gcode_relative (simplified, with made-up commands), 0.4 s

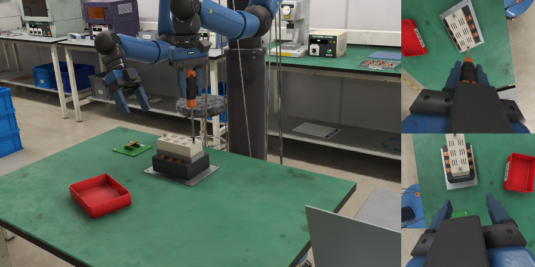R 516 -235 166, 32 45 -83, 92 -37 15, 76. L 594 -36 245, 2 1 -100, -54 84 0, 32. Base. Camera 1668 281 560, -90 -25 -36, -25 97 -5

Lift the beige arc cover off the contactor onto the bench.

T2 G91 G1 X-0.2 Y0.0 Z0.4 A-0.2 B-0.2 C47.4 S0.3
